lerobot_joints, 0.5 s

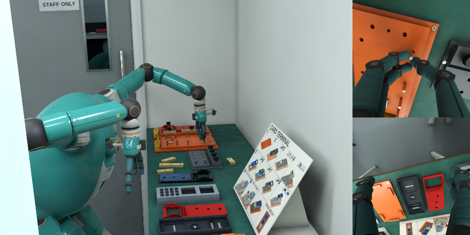R joints 121 120 -79 134 114 -93 -49, 326 -368 171, 0 1 -100, 0 100 1, 126, tips 0 -75 146, 12 74 147, -12 74 147. L joints 131 96 -118 101 -84 71 -41, 498 453 60, 7 13 -99, 36 -93 -10, 0, tips 0 7 146, 12 -10 147, -12 -5 145. Torso joints 384. Base. Camera 640 -1674 720, -12 96 -25, 99 12 -4
{"right_j1.pos": 121.3, "right_j2.pos": 120.1, "right_j3.pos": -78.6, "right_j4.pos": 133.6, "right_j5.pos": 113.7, "right_j6.pos": -92.9, "right_j7.pos": -48.8, "right_grip.pos": 100, "right_thumb_x.pos": 0.0, "right_thumb_y.pos": -74.9, "right_thumb_z.pos": 145.6, "right_index_x.pos": 11.5, "right_index_y.pos": 73.6, "right_index_z.pos": 146.7, "right_middle_x.pos": -11.5, "right_middle_y.pos": 73.6, "right_middle_z.pos": 146.7, "left_j1.pos": 131.4, "left_j2.pos": 96.3, "left_j3.pos": -117.5, "left_j4.pos": 101.2, "left_j5.pos": -83.7, "left_j6.pos": 70.7, "left_j7.pos": -41.5, "left_grip.pos": 0, "left_thumb_x.pos": 0.0, "left_thumb_y.pos": 7.4, "left_thumb_z.pos": 145.6, "left_index_x.pos": 11.5, "left_index_y.pos": -10.0, "left_index_z.pos": 146.7, "left_middle_x.pos": -11.5, "left_middle_y.pos": -5.1, "left_middle_z.pos": 145.3, "t1.pos": 384.0, "forward.pos": 0.0, "left.pos": 0.0, "turn_left.pos": 0.0}

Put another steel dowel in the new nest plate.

{"right_j1.pos": 121.3, "right_j2.pos": 120.1, "right_j3.pos": -78.6, "right_j4.pos": 133.6, "right_j5.pos": 113.7, "right_j6.pos": -92.9, "right_j7.pos": -48.8, "right_grip.pos": 100, "right_thumb_x.pos": 0.0, "right_thumb_y.pos": -74.9, "right_thumb_z.pos": 145.6, "right_index_x.pos": 11.5, "right_index_y.pos": 73.6, "right_index_z.pos": 146.8, "right_middle_x.pos": -11.5, "right_middle_y.pos": 73.6, "right_middle_z.pos": 146.8, "left_j1.pos": 129.6, "left_j2.pos": 96.6, "left_j3.pos": -116.5, "left_j4.pos": 97.7, "left_j5.pos": -77.7, "left_j6.pos": 69.5, "left_j7.pos": -52.1, "left_grip.pos": 0, "left_thumb_x.pos": 0.0, "left_thumb_y.pos": 4.6, "left_thumb_z.pos": 144.1, "left_index_x.pos": 11.5, "left_index_y.pos": -4.6, "left_index_z.pos": 144.7, "left_middle_x.pos": -11.5, "left_middle_y.pos": -5.1, "left_middle_z.pos": 145.4, "t1.pos": 384.0, "forward.pos": 0.0, "left.pos": -0.2, "turn_left.pos": 0.0}
